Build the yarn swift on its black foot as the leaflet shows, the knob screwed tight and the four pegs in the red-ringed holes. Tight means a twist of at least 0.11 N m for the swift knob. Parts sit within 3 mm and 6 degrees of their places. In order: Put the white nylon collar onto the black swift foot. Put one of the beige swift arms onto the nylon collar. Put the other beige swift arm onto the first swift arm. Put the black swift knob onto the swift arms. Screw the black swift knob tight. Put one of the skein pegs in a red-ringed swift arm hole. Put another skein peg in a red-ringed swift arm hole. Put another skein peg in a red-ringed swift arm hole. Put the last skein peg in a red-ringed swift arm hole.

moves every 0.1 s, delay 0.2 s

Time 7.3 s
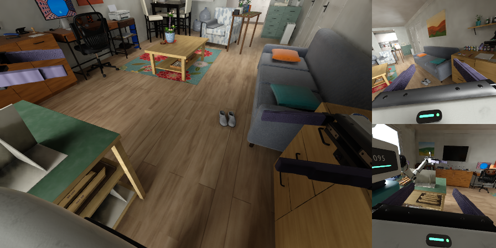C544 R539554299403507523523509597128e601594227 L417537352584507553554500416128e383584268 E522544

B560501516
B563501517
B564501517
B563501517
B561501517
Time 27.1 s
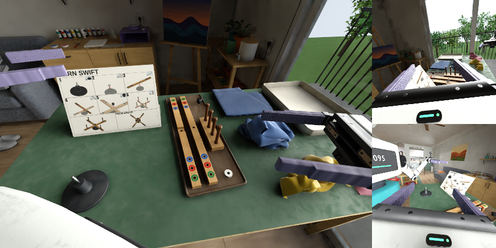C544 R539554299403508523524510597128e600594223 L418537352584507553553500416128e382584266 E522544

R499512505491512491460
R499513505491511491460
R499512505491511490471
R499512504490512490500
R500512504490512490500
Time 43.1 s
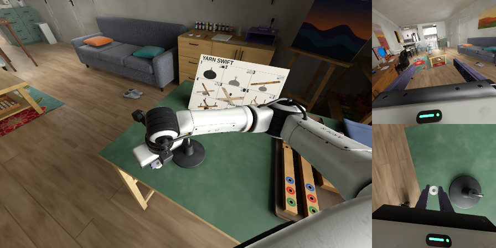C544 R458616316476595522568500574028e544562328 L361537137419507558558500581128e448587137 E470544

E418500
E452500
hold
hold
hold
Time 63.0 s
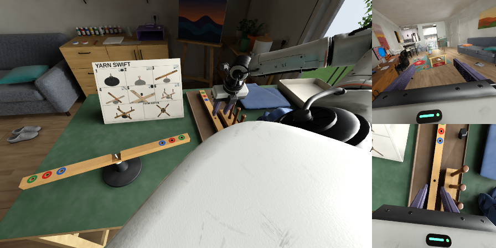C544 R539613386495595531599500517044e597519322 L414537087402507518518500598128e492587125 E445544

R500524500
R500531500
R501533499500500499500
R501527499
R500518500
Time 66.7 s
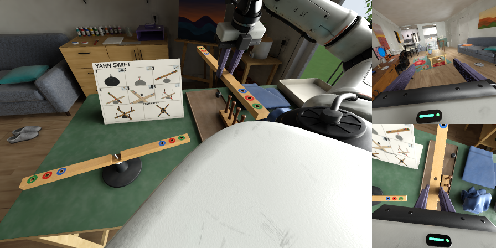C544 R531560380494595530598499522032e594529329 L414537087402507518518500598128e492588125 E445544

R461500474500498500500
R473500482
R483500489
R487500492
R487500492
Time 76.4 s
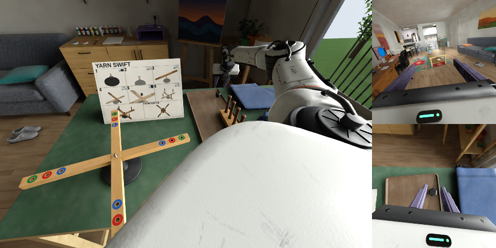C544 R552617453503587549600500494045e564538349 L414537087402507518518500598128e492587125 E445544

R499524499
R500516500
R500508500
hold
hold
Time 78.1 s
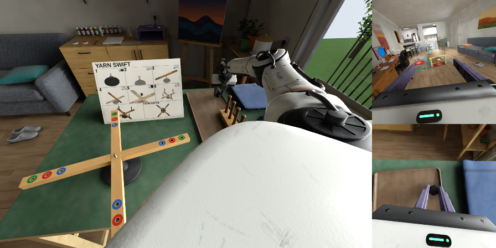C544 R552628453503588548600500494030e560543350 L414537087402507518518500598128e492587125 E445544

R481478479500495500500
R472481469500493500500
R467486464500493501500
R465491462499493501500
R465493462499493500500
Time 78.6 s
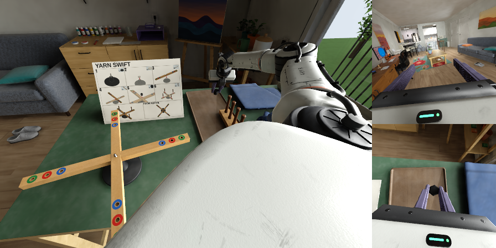C544 R542618443499587549600500502030e576538344 L414537087402507518518500598128e492587125 E445544

R465493462499493500500
R464494461499493500500
R464494461499493500500
R465494461499493500500
R465494462499493500500
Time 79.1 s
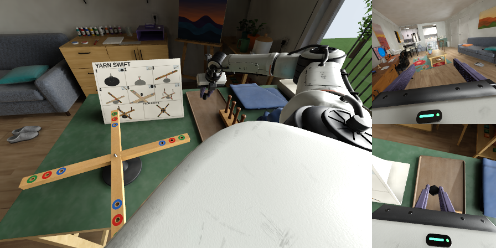C544 R522613422493587549599500515030e582538340 L414537087402507518518500598128e492587125 E445544

R465494462499493500500
R465494461499493500500
R465494461500493500500
R465493462500493500500
R465493462499493500500
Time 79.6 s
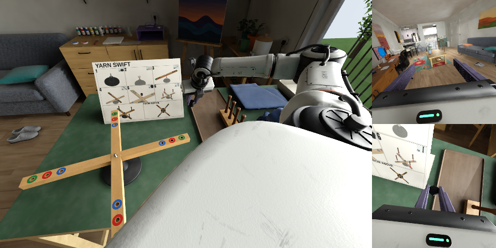C544 R503609400487587547596500528030e580538341 L414537087402507518518500598128e492587125 E445544

R465494462499493500500
R465494462499493500500e478492511 Le500500500
R465493462500493500500
R465491462500493500500
R465494461499493500500
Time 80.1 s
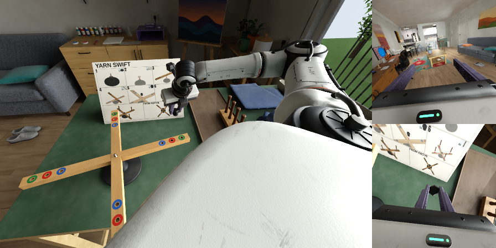C544 R483605379480587545591500541030e569535347 L414537087402507518518500598128e492587125 E445544

R465494462499493501500
R465493461500493501500e462489508
R465493461500493500500e458487507
R465492462500492500500e457488504
R465493462499492500500
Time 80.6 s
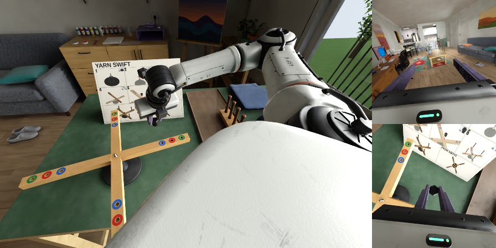C544 R463601358474587542585500552030e548529353 L414536087402507518518500598128e492587124 E445544

R465494462499493500500
R465495462499493500500
R468497464500493501500
R471502467500494501500e462496492
R478507475500495500500
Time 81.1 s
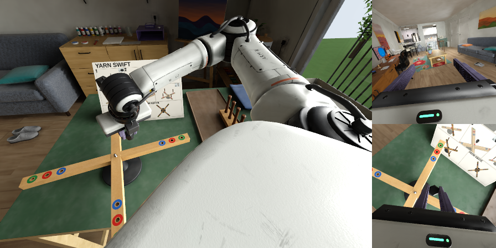C544 R443598336469588537577500564030e523525352 L414537087402507518518500598128e492587125 E445544

R487510486500497500500
R494509494499498501500
hold
R500501500
hold
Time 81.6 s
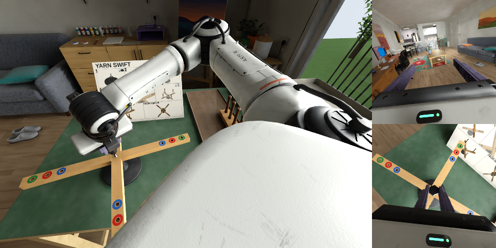C544 R435602327466587535573500569030e514526350 L414537087402507518518500598128e492587125 E445544

hold
R500506500
R500511500
R500512500
R500509500
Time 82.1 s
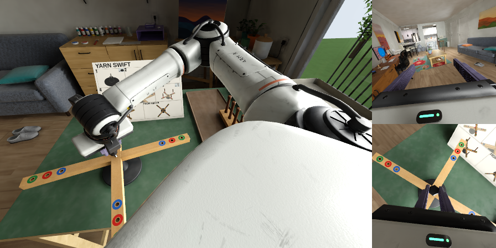C544 R435605327466587535573500569030e514528350 L414537087402507518518500598128e492587125 E445544

R500505500
hold
hold
R500502500500508500500
R501502501500516500500
R501502501500519500500e480501492
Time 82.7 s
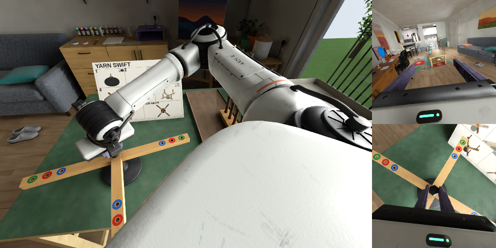C544 R435607327467587536574500567030e512529349 L414537087402507518518500598128e492587125 E445544

R501502501500519500500
R501502500500519500500
R501502500500517500514
R501502500500510500500
R500502500500504500500
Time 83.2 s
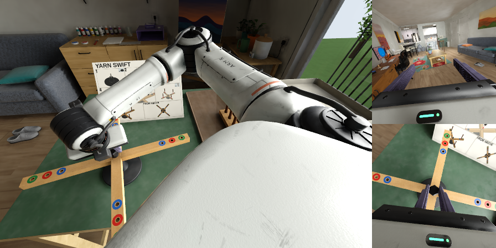C544 R435607327482587545593500537030e502530345 L414537087402507518518500598128e492587125 E445544

hold
R500502500
hold
R500500500499500500500
R500501500493500498500
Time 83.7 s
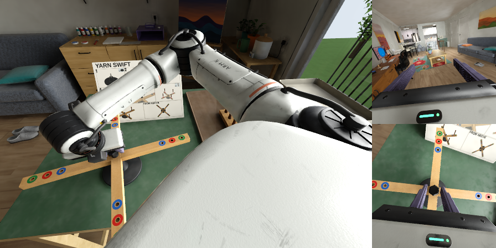C544 R435607327485587546595500531044e501530344 L414537087402507518518500598128e492587125 E445544

R501501499487500496500
R501500498484500495500
R501500498483500494500
R500501498483499494500
R500500498483499494500
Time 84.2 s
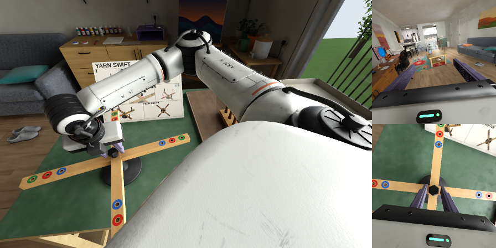C544 R436607327490596528595501531044e506532347 L414537087402507518518500598128e492587125 E445544

R501499498485500495500
R501500498488497496500
R500500499493479497500e500500500
R500500500498460499500
R500500500500452500500
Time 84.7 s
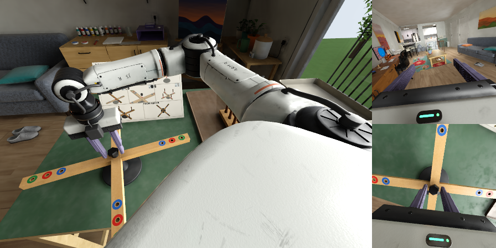C544 R436608326500600500593500538044e508534348 L414537087402507518518500598128e492587125 E445544

R500500500501451500500
R500500500500451501500
R500500500500451500500
R500500500500451500500
R500500499500450500500
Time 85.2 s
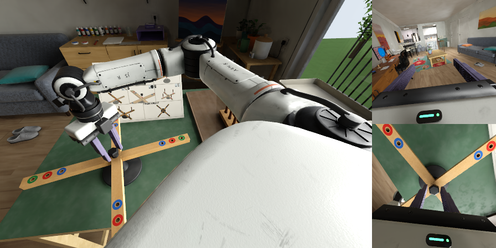C544 R436608326500600500526500596044e508535348 L414537087402507518518500598128e492588125 E445544

R501500500500450500500
R500500500500451500500e501497500
R500500500500451500500
R500500500500451500500
R500500500500451500500
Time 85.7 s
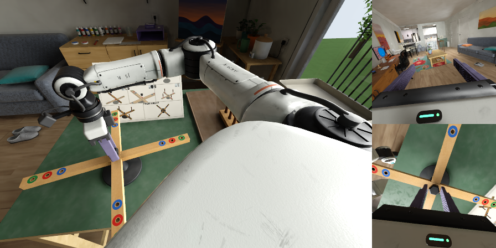C544 R436607326500600500437500577044e507534348 L414537087402507518518500598128e492587124 E445544

R500500500500451500500
R500500500500451500500
R500500500500451500500
R500500500500450500500
R500500500500450500500e500499500
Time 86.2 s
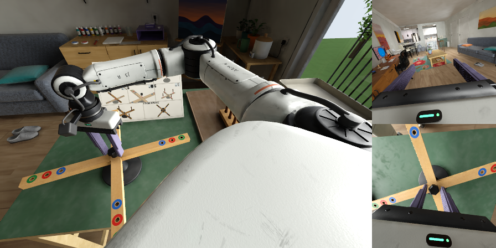C544 R436607326500600500400500493044e508535348 L414537087402507518518500598128e492587124 E445544

R500500500500451500500
R500500501500451500500
R500501501500451500500
R500500500500454500500
R500500500500472500500
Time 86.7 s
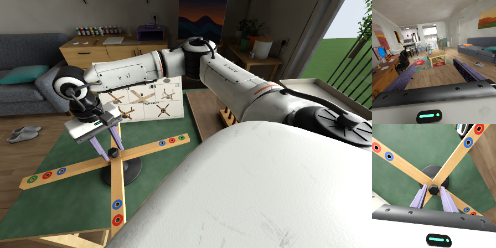C544 R436608326500600500448500415044e508536348 L414537087402507518518500598128e492587125 E445544

R500500500500491500500
hold
R500500500500500500460
R499500500500500500460
R499500500500500500460
R500500499
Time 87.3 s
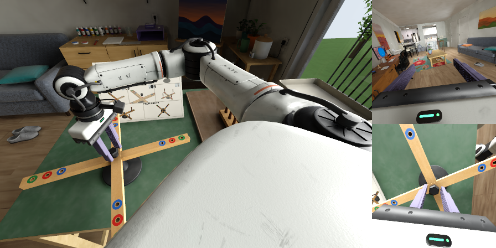C544 R436608326500600500480500402044e508536348 L414537087402507518518500598128e492587125 E445544

R501500500500500500470
hold
hold
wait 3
R500500500500523500500e500496500 Le500501500
R500500500500546500500
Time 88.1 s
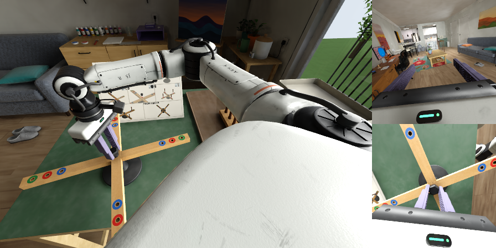C544 R436608326500600500480500402030e508536348 L414537087402507518518500598128e492587125 E445544

R500500500500553500500
R501500500500554500500
R500500500500554500500
R500500499500553500500
R500500499500553500500e500498500
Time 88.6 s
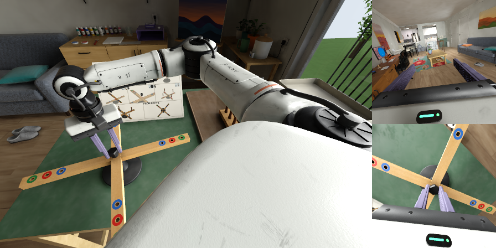C544 R436607326500600500408500461030e508535348 L414537087402507518518500598128e492587125 E445544

R500500499500554500500
R500500499500554500500
R500500499500553500500
R500500499500553500500e499497500 Le500500499
R500499499499554500500
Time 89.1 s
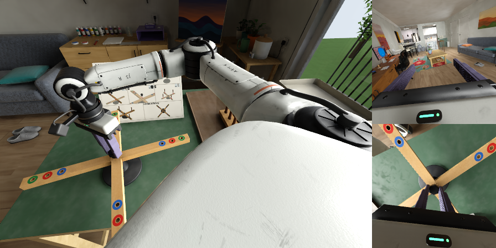C544 R436608326500600500419500559030e508536348 L414538087402507518518500598128e492588125 E445544

R500499499499554500500
R500499499500553500500
R499499500499553500500
R499499500499554500500
R499499500500554500500e501495500
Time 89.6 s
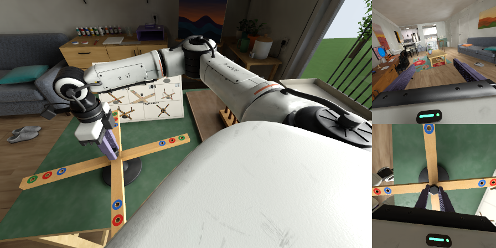C544 R436608326500600500509500600030e508535348 L414537087402507518518500598128e492588125 E445544

R499499500500554500500
R500499500500554500500
R500499500500553500500
R500499500500553500500
R500499500500554500500
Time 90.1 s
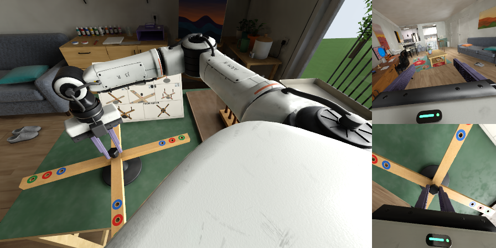C544 R436608326500600500590500543030e507534348 L414537087402507518518500598128e492587125 E445544

R500499500500554500500
R500499500500553500500
R500499500500553500500e501495500
R500499500500550500514
R500499500500531500500
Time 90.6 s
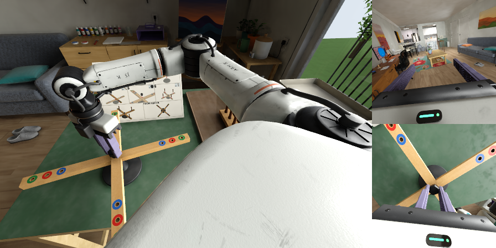C544 R436608326500600500583500445030e507533348 L414537087402507518518500598128e492587125 E445544

hold
hold
R500499500500500500500
hold
hold
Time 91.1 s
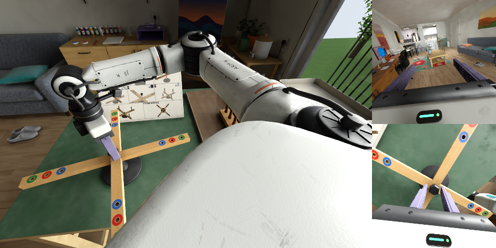C544 R436607326500600500565500424044e507532348 L414537087402507518518500598128e492587125 E445544

hold
R501500500500478500500
R501500500500455500500
R500500500500448500500
R500500500500448500500
R500500500500448501500
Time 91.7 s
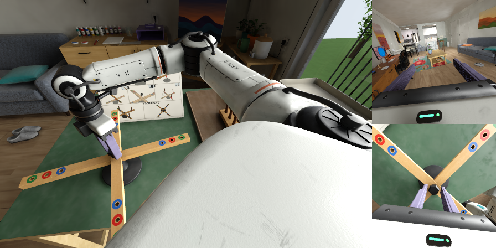C544 R436607326500600500591500459044e507533348 L414537087402507518518500598128e492587125 E445544

R500500500500448501500
R499500500500448500500e500499500
R499500500500448500500
R500501500500448500500
R501501500500448500500
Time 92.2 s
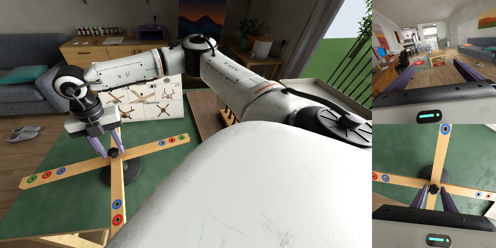C544 R436608326500600500584500555044e507534348 L414537087402507518518500598128e492588125 E445544

R500500500500448500500
R500500500500448500500
R500500500500448500500
R500499500500448500500e501497500
R500499500500448500500
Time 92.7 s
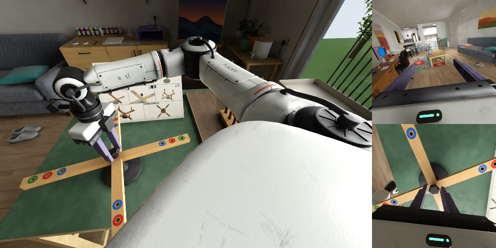C544 R436608326500600500498500600044e507536348 L414538087402507518518500598128e492588125 E445544

R500500500500448500500
R500500500500448500500
R500500500500448500500
R500500500499447500500
R500500500500448500500
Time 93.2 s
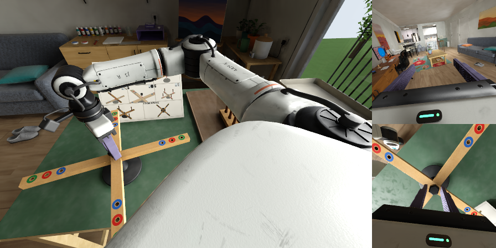C544 R436607326500600500415500552044e508535348 L414537087402507518518500598128e492587124 E445544

R500500500500448500500e500499500
R500500500500448500500
R500501500500448500500
R500501500500449500500
R500500500500454500500
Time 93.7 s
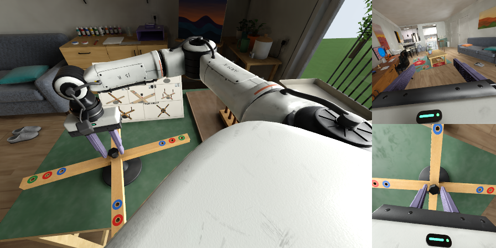C544 R436608326500600500410500456044e508536348 L414537087402507518518500598128e492588125 E445544

R500500500500460500500
R500500500500471500500
R500500500500483500500e500497500 Le500500499
R500501500500492500500
hold
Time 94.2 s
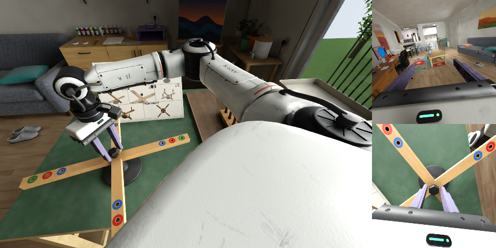C544 R436608326500600500463500407044e508536348 L414537087402507518518500598128e492588125 E445544

R500500500
R500500500500501500460
R500500500500500500460
R500500500500500500460
hold
R500500500500500500469
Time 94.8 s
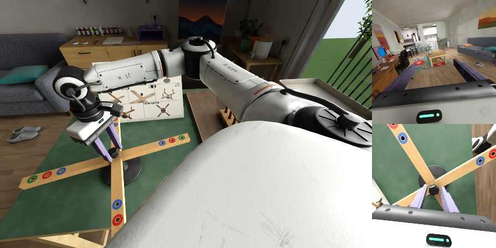C544 R436608326500600500467500406032e508535348 L414537087402507518518500598128e492587125 E445544

hold
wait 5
R500500500500522500500
R500500500500545500500
R500500500500552500500
R500500500500552500500
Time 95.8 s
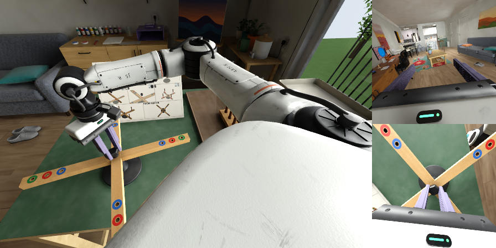C544 R436608326500600500437500422030e508536348 L414537087402507518518500598128e492587125 E445544

R500500500500552500500
R500500500500552500500e498495499
R500499500500552499500
R500499500500552499500
R500499500500552499500
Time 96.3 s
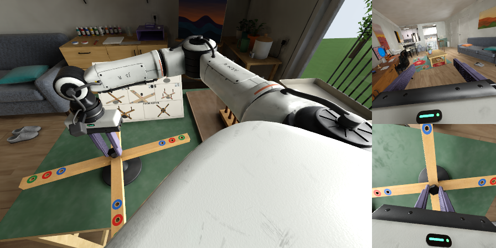C544 R436608326500600500401500511030e508534348 L414537087402507518518500598128e492587125 E445544

R500499500500552500500
R500499500500552500500
R500499500499552499500
R500499500500552500500
R500499500500553500500
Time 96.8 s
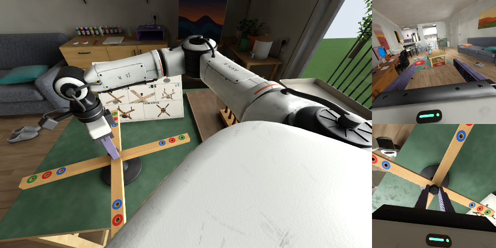C544 R436608326500600500456500590030e508535348 L414537087402507518518500598128e492587125 E445544

R500499500499553500500e500498500
R500499500499552500500
R500499500499552500500
R500499500499552500500
R500499500499552500500e500498500
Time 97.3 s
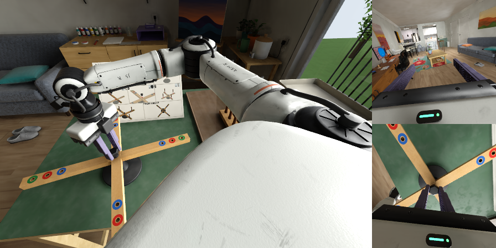C544 R436608326500600500552500585030e508535348 L414537087402507518518500598128e492587125 E445544

R500499500499552500500
R500499500499552500500
R500499500500552500500
R500499500500552500500
R500499500500552501500e500497500
